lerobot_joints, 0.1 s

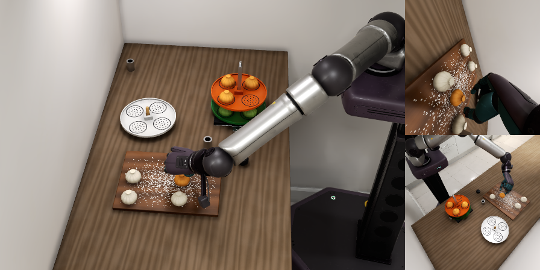R joints -67 79 -33 49 -22 58 52, 563 406 70, 8 -61 -79, 99 12 0, 21, tips 15 22 124, 15 72 126, 6 43 74, -10 40 66, -21 39 60. Torso joints 816. Base. Camera 235 1464 1309, 17 -69 -71, -97 -24 0
{"j1.pos": -66.6, "j2.pos": 79.2, "j3.pos": -33.2, "j4.pos": 48.8, "j5.pos": -22.1, "j6.pos": 57.6, "j7.pos": 52.0, "grip.pos": 22, "thumb_x.pos": 15.1, "thumb_y.pos": 21.6, "thumb_z.pos": 124.3, "index_x.pos": 14.9, "index_y.pos": 71.9, "index_z.pos": 125.6, "middle_x.pos": 6.5, "middle_y.pos": 43.0, "middle_z.pos": 73.6, "ring_x.pos": -10.1, "ring_y.pos": 39.9, "ring_z.pos": 65.9, "little_x.pos": -21.2, "little_y.pos": 39.0, "little_z.pos": 59.5, "t1.pos": 816.3, "forward.pos": 0.0, "left.pos": 0.0, "turn_left.pos": 0.0}

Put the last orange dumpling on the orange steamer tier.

{"j1.pos": -66.6, "j2.pos": 80.1, "j3.pos": -33.2, "j4.pos": 48.4, "j5.pos": -22.1, "j6.pos": 57.3, "j7.pos": 52.6, "grip.pos": 14, "thumb_x.pos": 15.1, "thumb_y.pos": 26.6, "thumb_z.pos": 124.3, "index_x.pos": 14.9, "index_y.pos": 65.9, "index_z.pos": 125.6, "middle_x.pos": 6.4, "middle_y.pos": 43.4, "middle_z.pos": 73.4, "ring_x.pos": -10.1, "ring_y.pos": 40.2, "ring_z.pos": 65.4, "little_x.pos": -20.9, "little_y.pos": 38.9, "little_z.pos": 59.6, "t1.pos": 816.2, "forward.pos": -0.1, "left.pos": 0.2, "turn_left.pos": 0.0}
